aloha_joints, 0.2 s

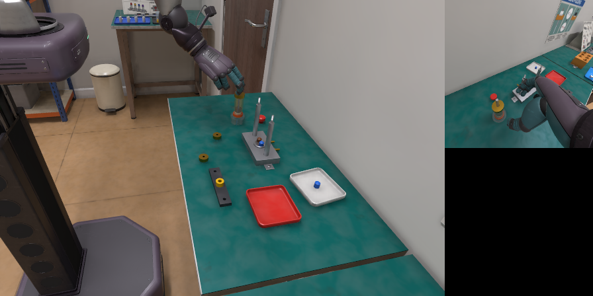R joints -25 48 -6 121 55 -35 33, 524 72 149, 40 24 -88, 53 -85 1, 61, tips 15 9 124, 23 84 125, 6 84 125, -10 40 66, -22 39 59. Torso joints 820. Base. Camera 306 -677 485, 21 78 -59, 97 -23 5
[-0.442, 0.845, -0.108, 2.108, 0.956, -0.610, 0.568, 0.63, 0.015, 0.009, 0.124, 0.023, 0.084, 0.125, 0.006, 0.084, 0.125, -0.010, 0.040, 0.066, -0.022, 0.039, 0.059, 0.820, 0.000, 0.000, 0.000]

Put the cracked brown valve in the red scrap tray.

[-0.384, 0.774, -0.157, 2.112, 0.827, -0.481, 0.442, 0.63, 0.015, 0.008, 0.124, 0.023, 0.084, 0.125, 0.006, 0.085, 0.125, -0.010, 0.041, 0.066, -0.021, 0.039, 0.059, 0.820, 0.000, 0.000, 0.000]
